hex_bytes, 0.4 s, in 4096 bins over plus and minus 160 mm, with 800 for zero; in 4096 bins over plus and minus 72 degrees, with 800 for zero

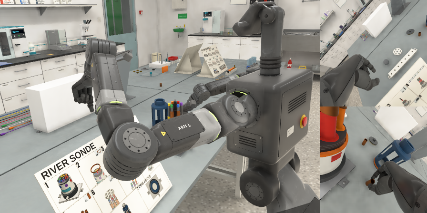R 93 589 1287, 0 100 0, -93 0 36, 5, tips 15 33 125, 15 62 126, 7 43 74, -10 40 66, -21 39 59. L -223 295 795, 0 100 0, 69 0 -72, 9, tips 15 -30 124, 15 -65 125, 6 -43 74, -10 -40 66, -22 -39 60. Base. Camera 626, -1 34 94, 100 3 0

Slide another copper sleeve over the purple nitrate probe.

8047FD6F2800800800FE88058527E780A7C47E18018007E48018007E27FD8017D9800800800800800800E6C800800800800800800800800800800800800800800800800800800
